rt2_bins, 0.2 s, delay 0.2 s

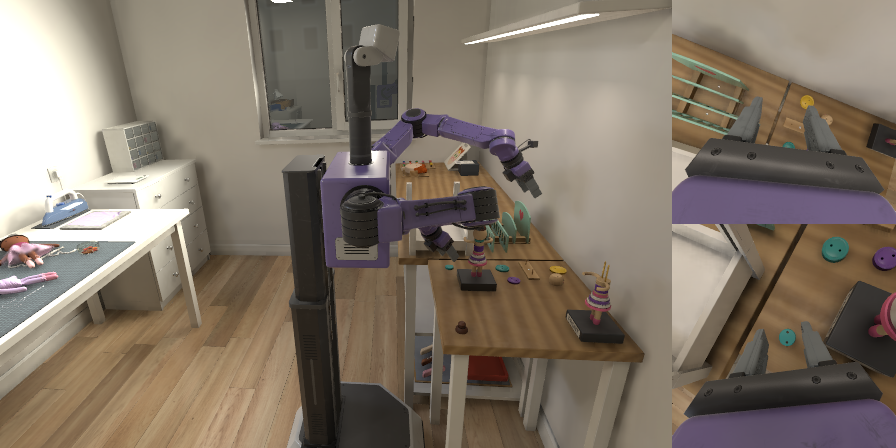R 334 221 839, 49 36 -80, 59 -81 0, 48. L 610 302 1045, 56 11 -82, 20 -98 0, 59. Base. Camera 134 -1096 1482, -14 92 -37, 99 13 -5

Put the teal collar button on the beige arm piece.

0 122 126 126 128 128 151 155 128 128 128 128 128 128 95 128 128 128
